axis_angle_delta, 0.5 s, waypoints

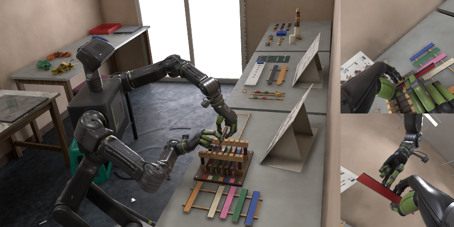R 546 -90 229, 94 -23 -26, 25 -7 97, 25, tips 15 27 125, 24 66 125, 7 66 125, -10 41 60, -21 40 55. L 568 -52 251, -24 7 -97, -94 25 25, 13, tips 15 -33 125, 24 -62 126, 6 -62 126, -10 -41 66, -21 -39 59. Base. Camera 600 -1389 1051, -17 88 -45, 98 12 -13

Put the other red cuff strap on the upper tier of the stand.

right position: -0.1 -0.1 -0.1; rotation: -0.86 0.50 -0.14 0.1; gripper: 1.0; thumb: 0.2 0.6 -0.1; index: 0.0 -0.4 -0.1; middle: 0.0 -0.2 0.0; ring: 0.0 0.0 0.1; little: 0.0 0.1 0.0
left position: -0.2 0.1 -1.0; rotation: -0.24 0.58 0.78 0.1; gripper: 0.0; thumb: 0.0 -0.9 0.0; index: -0.1 1.2 0.0; middle: 0.0 1.1 0.0; ring: 0.0 0.0 0.0; little: 0.0 0.0 0.0
base: 0.0 0.0 0.0
